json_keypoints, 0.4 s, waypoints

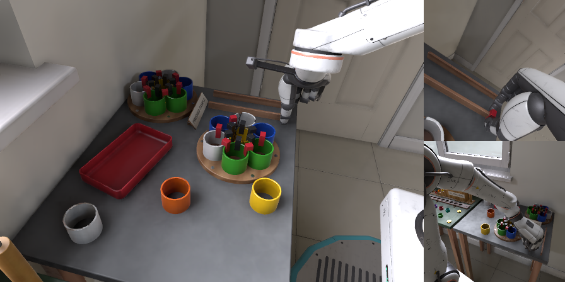R 466 -194 25, 0 -7 -100, 9 -99 7, 2, tips 22 50 176, 23 83 177, 9 64 89, -14 60 80, -31 59 72. Base. Camera 432 476 493, 25 -70 -67, -93 -37 5
{"arm": {"points": [466.5, -186.4, 144.6, 465.5, -183.5, 24.1, 467.5, -205.2, 25.5], "thumb": [21.6, 50.2, 176.0], "index": [22.7, 82.9, 177.2], "middle": [9.3, 63.6, 89.3], "ring": [-14.1, 60.2, 79.6], "little": [-31.2, 59.5, 71.9]}, "base": [0.0, 0.0, 0.000]}

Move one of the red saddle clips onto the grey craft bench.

{"arm": {"points": [466.6, -186.5, 144.8, 465.3, -181.4, 24.2, 467.7, -207.3, 25.9], "thumb": [21.5, 47.2, 176.0], "index": [21.7, 86.1, 177.2], "middle": [9.2, 63.6, 90.7], "ring": [-14.3, 60.5, 79.4], "little": [-30.3, 58.7, 72.6]}, "base": [-0.1, 0.0, 0.000]}
